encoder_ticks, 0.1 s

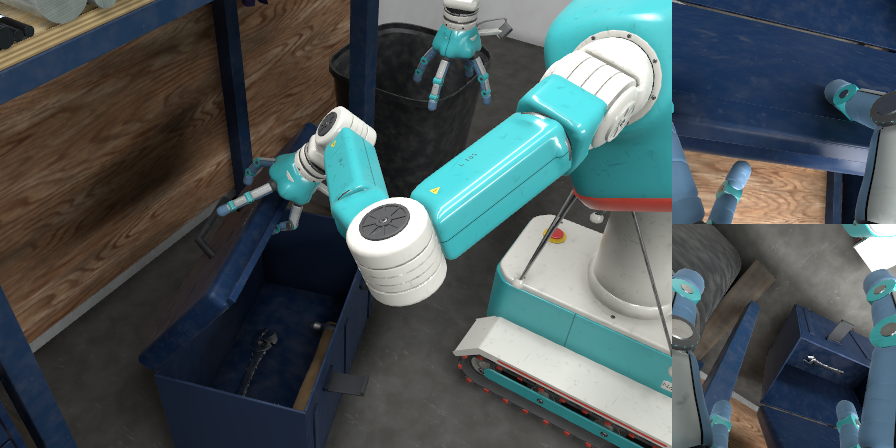R joints 103 26 -67 107 83 -98 11, 418 14 536, 0 0 -100, 0 100 0, 126, tips 0 -73 123, 72 0 123, 0 72 123, -72 0 123. L joints 35 78 -26 125 28 -72 44, 548 420 466, 63 23 -75, -77 31 -55, 78, tips 0 45 123, 96 0 108, 0 -46 123, -97 0 108. Torso joints 38. Camera -49 1055 1188, 43 -61 -66, -82 -57 0
3223,2345,1291,3262,2988,929,2173,126,0,-73,123,72,0,123,0,72,123,-72,0,123,2444,2934,1755,3466,2371,1227,2553,78,0,45,123,96,0,108,0,-46,123,-97,0,108,38

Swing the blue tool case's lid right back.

3223,2345,1291,3261,2988,929,2173,126,0,-73,123,72,0,123,0,72,123,-72,0,123,2558,2924,1749,3335,2523,1230,2428,74,0,43,123,97,0,108,0,-46,123,-97,0,107,38
